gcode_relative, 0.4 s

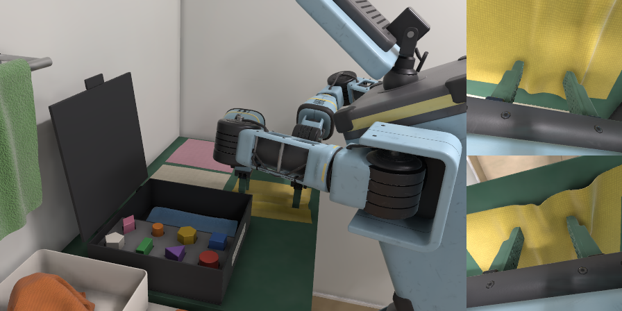R 354 -133 13, 1 1 -100, -31 95 0, 60. L 511 -79 21, 0 0 -100, -31 95 0, 55. Base. Camera -6 925 629, 45 -80 -40, -86 -51 6

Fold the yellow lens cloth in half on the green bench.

T1 G91 G1 X0.0 Y0.0 Z0.0 A0.0 B0.0 C0.0 S60.2
T2 G91 G1 X-0.6 Y1.4 Z-5.0
